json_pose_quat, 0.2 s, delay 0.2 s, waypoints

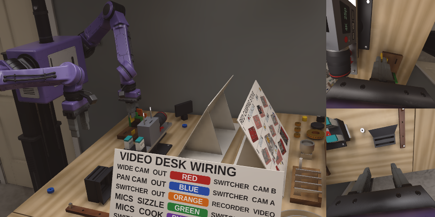R 431 -341 251, 0 -1 -100, 1 -100 1, 54. L 441 27 158, 0 1 -100, -100 3 0, 3. Base. Camera 1163 -1229 755, -38 85 -37, 92 38 -8
{"right": {"position": [0.431, -0.341, 0.251], "rotation": [0.003, 1.000, 0.005, -0.001], "gripper": 0.054}, "left": {"position": [0.441, 0.027, 0.158], "rotation": [0.001, -0.695, 0.719, 0.004], "gripper": 0.003}, "base": [0.000, 0.000, 0.000]}

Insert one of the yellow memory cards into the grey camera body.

{"left": {"position": [0.521, -0.029, 0.219], "rotation": [0.003, -0.691, 0.723, 0.002], "gripper": 0.000}, "base": [-0.001, 0.000, 0.000]}
